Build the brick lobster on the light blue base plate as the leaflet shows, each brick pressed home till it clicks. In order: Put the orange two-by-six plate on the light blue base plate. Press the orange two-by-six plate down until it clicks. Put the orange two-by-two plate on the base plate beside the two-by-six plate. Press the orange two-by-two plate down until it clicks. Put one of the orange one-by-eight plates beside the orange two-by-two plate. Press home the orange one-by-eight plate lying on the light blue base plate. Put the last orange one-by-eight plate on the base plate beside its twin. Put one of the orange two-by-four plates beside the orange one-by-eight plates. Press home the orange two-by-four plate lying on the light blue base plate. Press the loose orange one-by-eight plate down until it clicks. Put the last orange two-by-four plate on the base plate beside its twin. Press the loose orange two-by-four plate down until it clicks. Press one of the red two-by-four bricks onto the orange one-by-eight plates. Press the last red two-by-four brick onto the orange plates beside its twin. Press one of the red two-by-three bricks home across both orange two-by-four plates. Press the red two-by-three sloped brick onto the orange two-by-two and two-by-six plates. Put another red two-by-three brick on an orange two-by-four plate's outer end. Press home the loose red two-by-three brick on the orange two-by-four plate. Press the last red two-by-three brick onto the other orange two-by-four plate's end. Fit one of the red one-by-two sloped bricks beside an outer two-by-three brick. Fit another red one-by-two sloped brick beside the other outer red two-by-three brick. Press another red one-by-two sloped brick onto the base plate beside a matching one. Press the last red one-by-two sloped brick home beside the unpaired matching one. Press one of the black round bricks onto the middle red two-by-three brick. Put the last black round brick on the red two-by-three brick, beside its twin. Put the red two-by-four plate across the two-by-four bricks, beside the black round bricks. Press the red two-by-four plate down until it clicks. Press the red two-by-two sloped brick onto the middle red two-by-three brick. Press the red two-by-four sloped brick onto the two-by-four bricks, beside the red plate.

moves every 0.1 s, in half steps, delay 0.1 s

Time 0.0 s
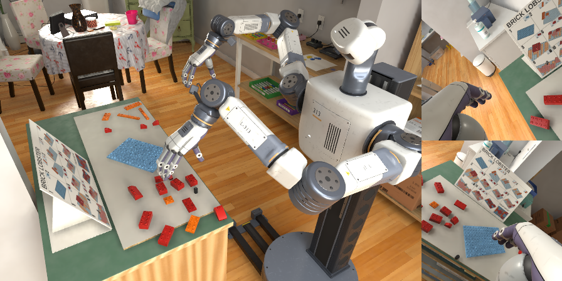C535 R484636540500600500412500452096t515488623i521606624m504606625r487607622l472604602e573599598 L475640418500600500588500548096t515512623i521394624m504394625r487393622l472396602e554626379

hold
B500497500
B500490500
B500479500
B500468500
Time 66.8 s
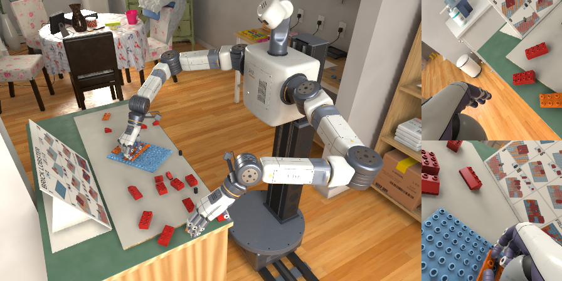C535 R411713520499600500458500409010t518529609i517565611m507543574r490540566l479539560e446649619 L494688407500600500595500532096t515512623i521394624m504394625r487393622l472396602e599646421

Ri499502500
Rt500498500i500502500
Rt500499499i500501499
hold
R499500502t499491499i499508499
R496482507500502500500t496488498i498515498
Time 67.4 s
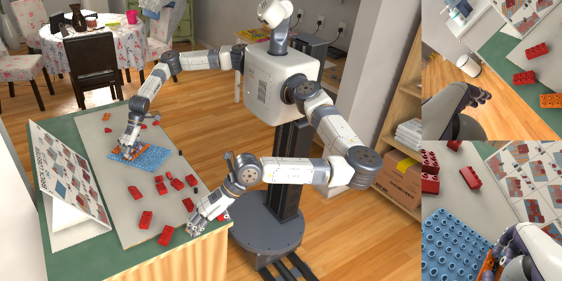C535 R411713520499600500458500409012t518528608i517566609m507543574r490540566l479539560e446649619 L493688407500600500595500532096t515512623i521394624m504394625r487393622l472396602e599646421

R485466521500508500500t498488499i498515498
R466462551498522501500t499496499i499504499
R446470583500536500500t500501500i500497500
R435480598500542500500e517480564
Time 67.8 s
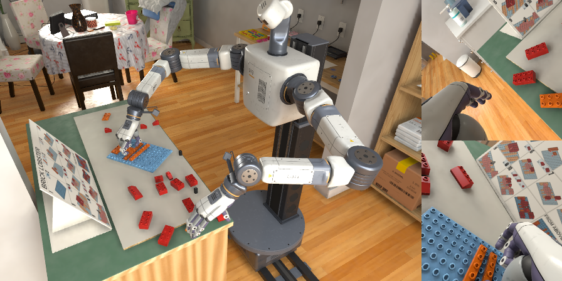C535 R407708525499600500452500413031t516516607i516581608m507543574r490540566l479539560e446646624 L493688407500600500595500532096t515512623i521394624m504394625r487393622l472396602e599646421

R432486603500544500500t500501500e518482557
R432490603500544500500i500499500e518488551
R431492604500542500500e519490547
R432496603500542500500
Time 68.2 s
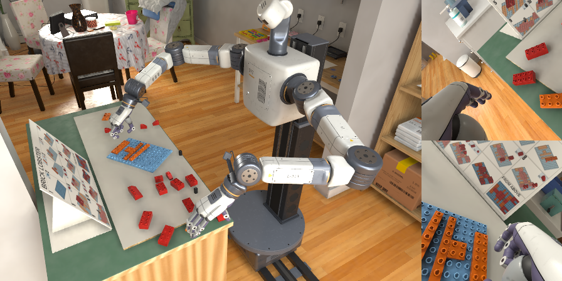C535 R393704547500600500426500432027t516518607i516576608m507543574r490540566l479539560e450643636 L493688407500600500595500532096t515512623i521394624m504394625r487393622l472396602e599646421

R433498605500542500500
R431502606500542500500
R431502604500540500500
R431504604502540499500
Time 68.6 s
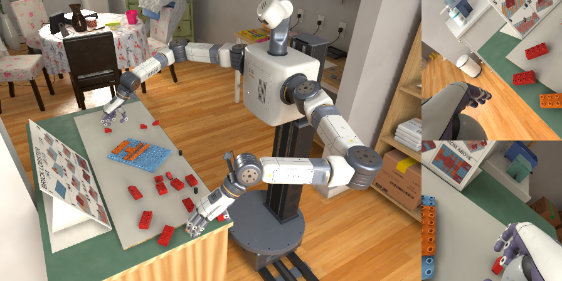C535 R379704570500600499409500458027t516517607i516576608m507543574r490540566l479539560e454642644 L493688407500600500595500532096t515512623i521394624m504394625r487393622l472396602e599646421

R432508603502538499500e503498505
R435510598501536502500e498496499
R441510590501530502500
R450514576501522502500
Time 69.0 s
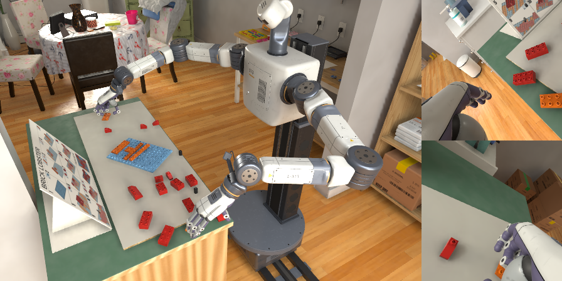C535 R365705592500600500401500485027t516517607i516576608m507543574r490540566l479539560e455642645 L493688407500600500595500532096t515512623i521394624m504394625r487393622l472396602e599646421

R462518558501516502500
R475518538
R485516523
R494510510
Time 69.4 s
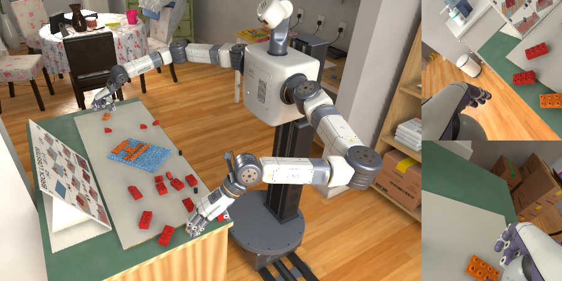C535 R357708605500600500400500497027t516517607i516576608m507543574r490540566l479539560e454644643 L493688407500600500595500532096t515512623i521394624m504394625r487393622l472396602e599646421

hold
hold
R499512502
R499526504501500498500
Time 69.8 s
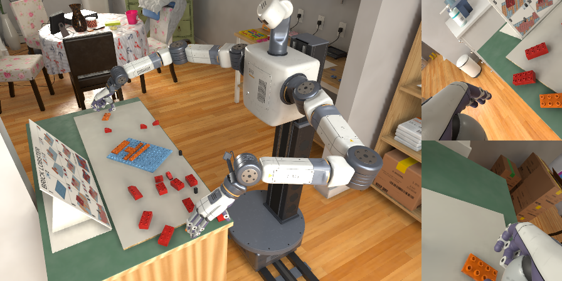C535 R356709607499600500400499497027t516517607i516576608m507543574r490540566l479539560e454645643 L493688407500600500595500532096t515512623i521394624m504394625r487393622l472396602e599646421

R499536504
R499540502500500500500
R499534502
R501524502
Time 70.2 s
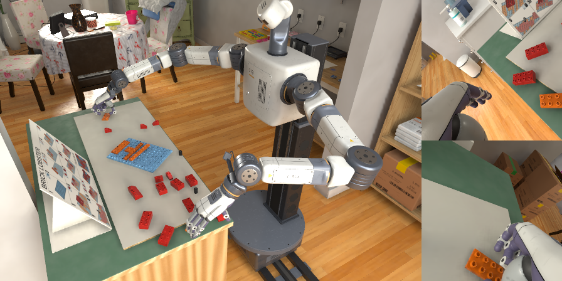C535 R356716607500600500400500497027t516517607i516576608m507543574r490540566l479539560e453647641 L493688407500600500595500532096t515512623i521394624m504394625r487393622l472396602e599646421

R501512502
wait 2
Rt501500500
Rt501505499i500495500
hold
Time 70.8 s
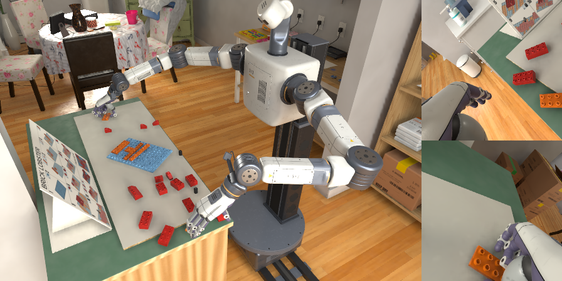C535 R356719608500600500400500497027t516518607i516576607m507543574r490540566l479539560e453649641 L493688407500600500595500532096t515512623i521394624m504394625r487393622l472396602e599646421

Rt501504500i501495500
R502504499i500495500
Rt500501500
Rt500501500i501495500
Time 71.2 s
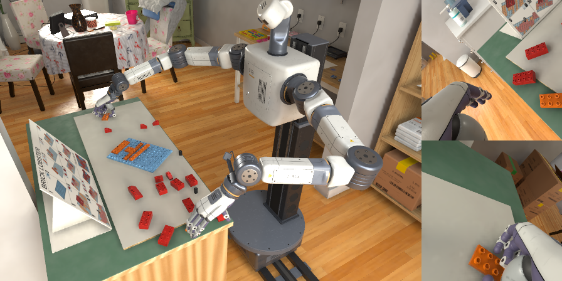C535 R355719608500600500400500498020t517522606i517571607m507543574r490540566l479539560e453649641 L493688407500600500595500532096t515512623i521394624m504394625r487393622l472396602e599646421

Rt500503500i500496500
Rt500504500i500496500
Rt499500500i500500501
Rt500502499i500498499m500500499r500500499l500500499
Rt501504498i501495498m500500497r500500497l500500497
Rt501505498i501494498
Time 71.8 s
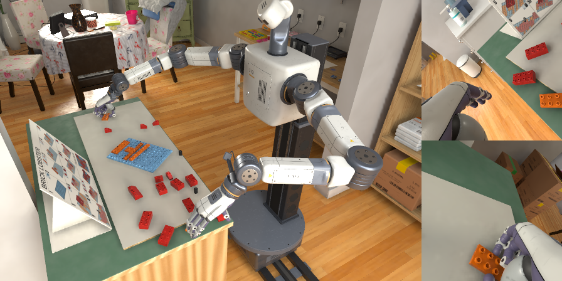C535 R356719608500600500400500497016t517525606i517568607m507543573r490540566l479539559e453649641 L493688407500600500595500532096t515512623i521394624m504394625r487393622l472396602e599646421

R500500500m500500497r500500497l501500497
R500488500m500500497r500500497
R500470500t500504499m500500497r500500497l500500498
R500448500m500500497r500500497l500500498
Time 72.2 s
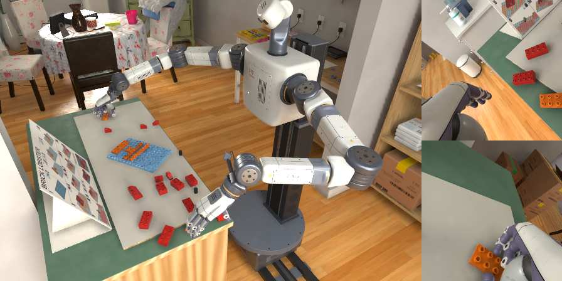C535 R356718608500600500400500497015t517525606i517568607m507543569r491540561l479540555e453648641 L493688407500600500595500532096t515512623i521394624m504394625r487393622l472396602e599646421

R500432500e501468512
R500434500m500500497r500501497l500501498
R499442498
R500458500
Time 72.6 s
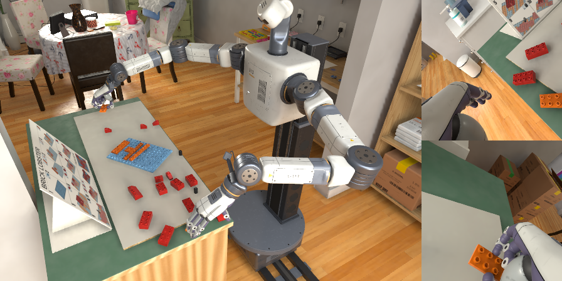C535 R356705608500600500400500497015t517525607i517567607m507543565r491540558l479540553e454643644 L493688407500600500595500532096t515512623i521394624m504394625r487393622l472396602e599645421

R500472500m500501498r499501499l500501499
R500486500
hold
Rm500501499r500501499l500501499
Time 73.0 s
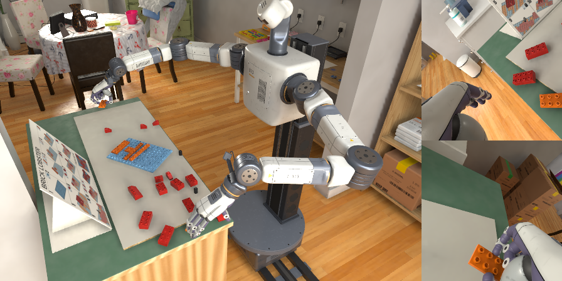C535 R356699608500600500400500497016t517525607i517567607m507544563r490541557l478541552e454641645 L493688407500600500595500532096t515512623i521394624m504394625r487393622l472396602e599646421

hold
R502498499500498500500
R511490495500486500500
R525480491500470500500
R544478486498448499500
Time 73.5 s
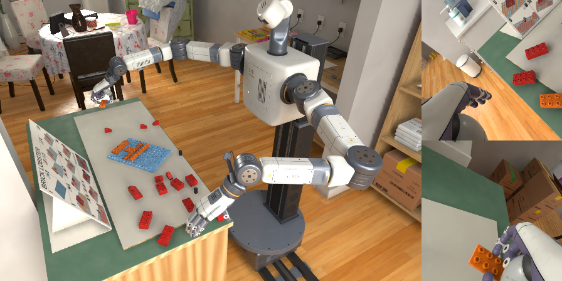C535 R357698607500600500400500490016t517525607i517567607m507545563r490542556l478542551e455641645 L493688407500600500595500532096t515512623i521394624m504394625r487393622l472396602e599646421

R557482481497432497500
R562486477497424497500
R566490476497422497500
R566494476497422497500
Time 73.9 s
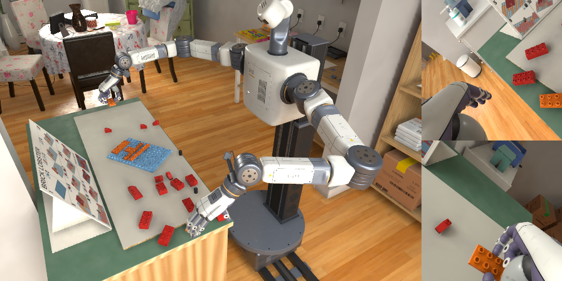C535 R369694602501600500417501444016t517525607i517567607m507545563r490542556l478542551e460640653 L493688407500600500595500532096t515512623i521394624m504394625r487393622l472396602e599646421

R568494476499420496500e503502505
R567496474499420496500e497500497
R567498474498422494500e493504489
R569500473498422494500e488504485
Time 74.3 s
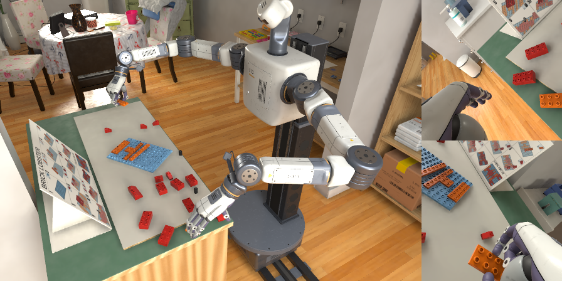C535 R383693597503600501461502408016t517525607i517567607m507545563r490542556l478542551e462641655 L493688407500600500595500532096t515512623i521394624m504394625r487393622l472396602e599646421

R569500473500422494500
R571500473501422496500
R575500471501422496500
R572504474501432496500
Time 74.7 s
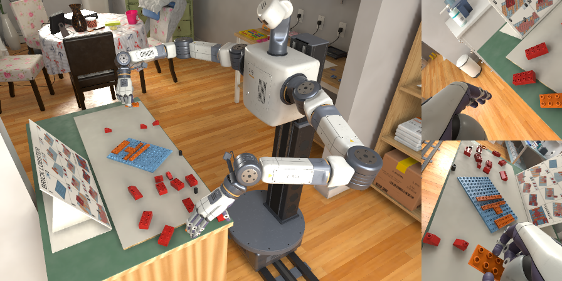C535 R398693591504600503517502402016t517525607i517567607m507545563r490542556l478542551e460642652 L493688407500600500595500532096t515512623i521394624m504394625r487393622l472396602e599646421

R562506477503444495500
R549508483503464495500
R532508489501484498500
R517506495499494498500
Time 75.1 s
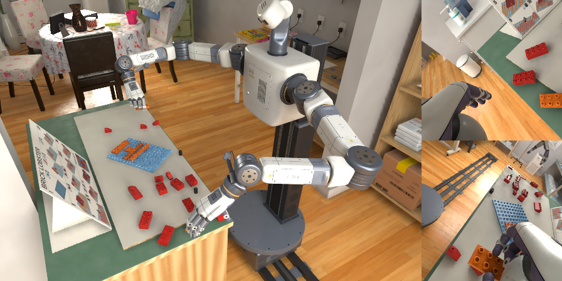C535 R410694587505600506550503413016t517525607i517567607m507545563r490542556l478542551e458643650 L493688407500600500595500532096t515512623i521394624m504394625r487393622l472396602e599646421

R506502498
hold
hold
B500500503
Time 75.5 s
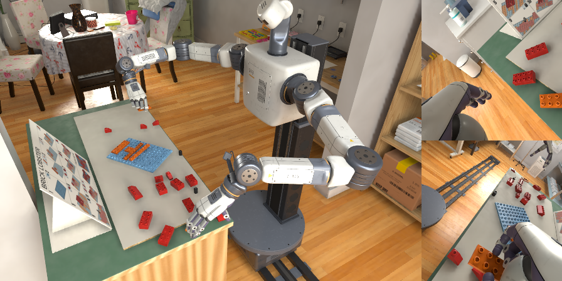C535 R412694586505600506551502414016t517525607i517567607m507545563r490542556l478542551e458644650 L493688407500600500595500532096t515512623i521394624m504394625r487393622l472396602e599646421

B500500512
B500500525
B500500538
B500500550
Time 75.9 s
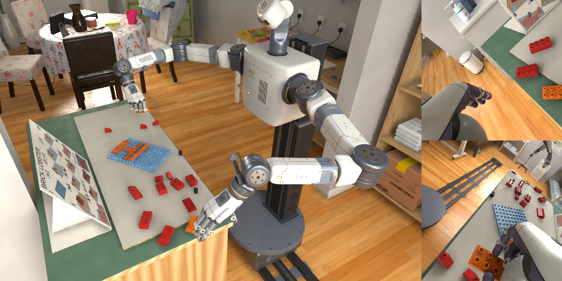C535 R411694579505600506555502417016t517525607i517567607m507545563r490542556l478542551e455644646 L501688404500600500593500536096t515512623i521394624m504394625r487393622l472396602e604646422

B500500560
B500500567
B500500572
R500500500501500502500 B500500575
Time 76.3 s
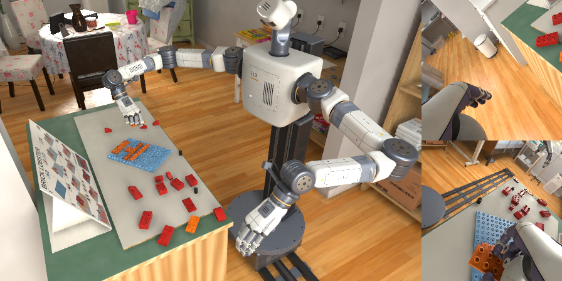C535 R410694549504600507570502428016t517525607i517567607m507545563r490542556l478542551e442644625 L531688394500600500585500553096t515512623i521394624m504394625r487393622l472396602e627646430

B500500576
B500500575
B500500571
B500500564
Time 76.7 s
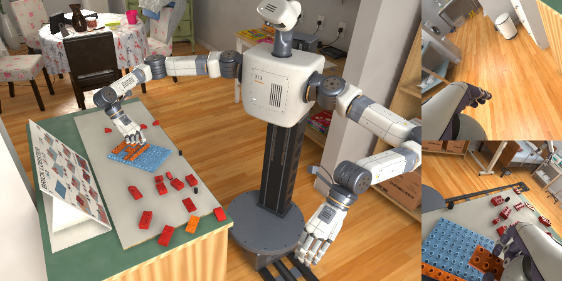C535 R417694513502600508584503446016t517525607i517567607m507545563r490542556l478542551e431644595 L570688389500600500571500571096t515512623i521394624m504394625r487393622l472396602e655646445

B500500555
B500500545
B500500533
B500500520
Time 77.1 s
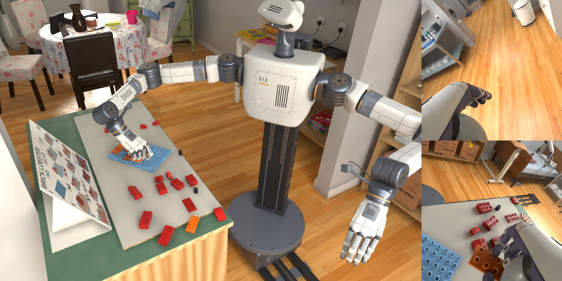C535 R426694490500600508591503459016t517525607i517567607m507545563r490542556l478542551e428644571 L596688391500600500559500581096t515512623i521394624m504394625r487393622l472396602e673646461

hold
hold
hold
hold
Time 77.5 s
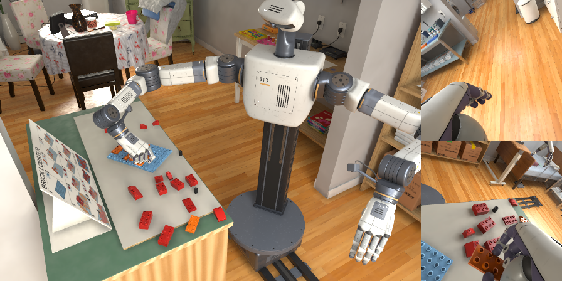C535 R428694487500600508592503461016t517525607i517567607m507545563r490542556l478542551e427644566 L600688392500600500557500582096t515512623i521394624m504394625r487393622l472396602e677646465

hold
R499510513
R498520532
R496528563
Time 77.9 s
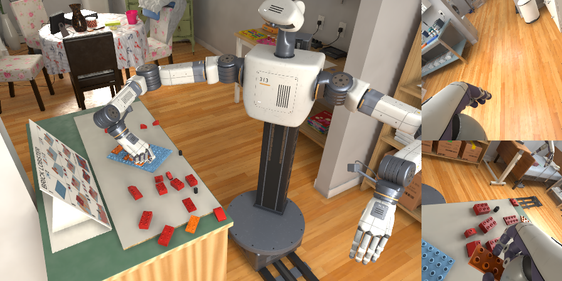C535 R428696489500600508592503461016t517525607i517567607m507545563r490542556l478542551e427644567 L600688391500600500557500582096t515512623i521394624m504394625r487393622l472396602e677646465

R497528588
R498528606t499504497r500501500
R497528611499502498500
R496530607
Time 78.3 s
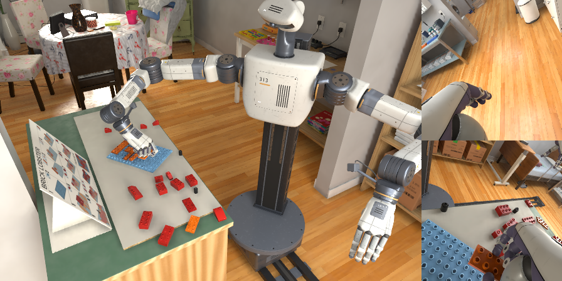C535 R427702508500600508592503461016t517525606i517568607m507545563r490542556l478542551e428642583 L600688392500600500557500582096t515512623i521394624m504394625r487393622l472396602e677646465

R497532596
R498534577500500500500
R497536559
R499532533
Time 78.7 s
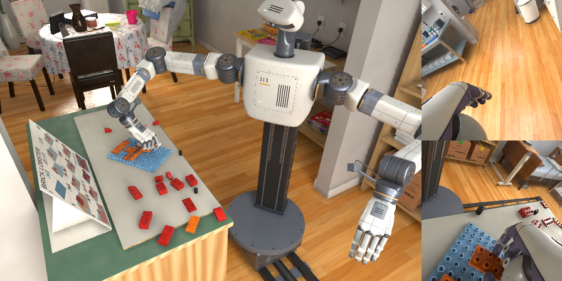C535 R427709527500600507592503460016t517526606i517568608m507545563r490543556l478542551e432637599 L600688392500600500557500582096t515512623i521394624m504394625r487393622l472396602e677646465

R499526513
R501516502
R500506500
hold
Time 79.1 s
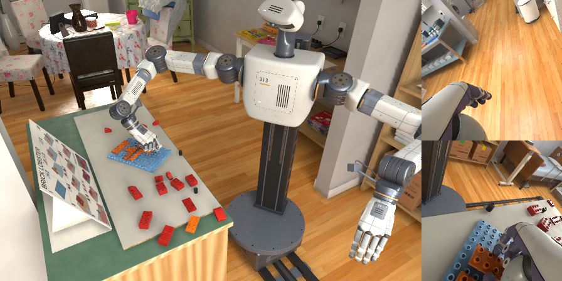C535 R427714530501600507592502460016t517526606i517568608m507545563r490543556l478542551e433637601 L600688392500600500557500582096t515512623i521394624m504394625r487393622l472396602e677646465

hold
R500504500501504496500
R502508499500506494500
R502510499500504494500
R502508499
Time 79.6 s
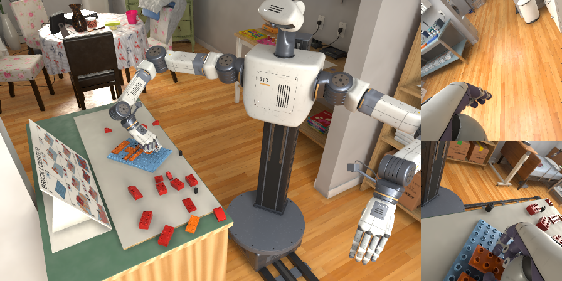C535 R427714530503600508591500458016t517526606i517568608m507545563r490543556l478542551e433637601 L600688392500600500557500582096t515512623i521394624m504394625r487393622l472396602e677646465

R500508500500500500500
hold
hold
hold
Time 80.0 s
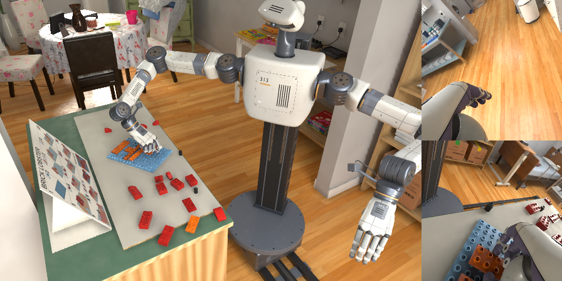C535 R427715530503600508591500458016t517526606i517568608m507545563r490543556l478542551e433637601 L600688392500600500557500582096t515512623i521394624m504394625r487393622l472396602e677646465

hold
R501508502
hold
hold
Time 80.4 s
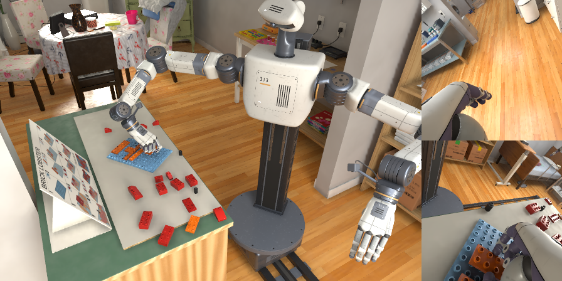C535 R427715530503600507591500458016t517526606i517568608m507545563r490543556l478542551e433637601 L600688392500600500557500582096t515512623i521394624m504394625r487393622l472396602e677646465

R498500501
R498492501
R500490500
hold
